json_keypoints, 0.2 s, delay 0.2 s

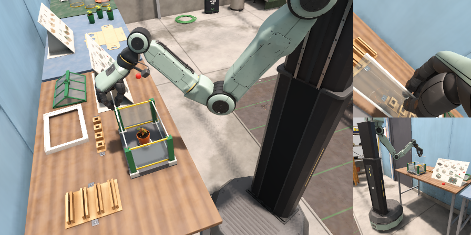R 509 -404 275, 0 -14 -99, 96 -29 4, 0, tips 19 47 148, 31 65 149, 8 65 150, -13 52 67. Base. Camera 743 343 857, -42 -61 -67, -79 61 -6
{"arm": {"points": [509.7, -387.5, 393.7, 499.7, -401.4, 274.5, 518.8, -407.2, 275.3], "thumb": [19.4, 47.2, 148.1], "index": [30.8, 64.9, 149.5], "middle": [8.1, 64.7, 149.6], "ring": [-13.3, 52.1, 67.2]}, "base": [0.0, 0.0, 0.000]}

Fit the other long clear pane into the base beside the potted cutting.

{"arm": {"points": [511.9, -380.3, 384.0, 501.2, -397.5, 265.3, 520.3, -403.2, 266.1], "thumb": [21.4, 66.2, 141.1], "index": [28.9, 56.9, 146.2], "middle": [7.2, 54.9, 144.8], "ring": [-13.3, 52.1, 67.3]}}
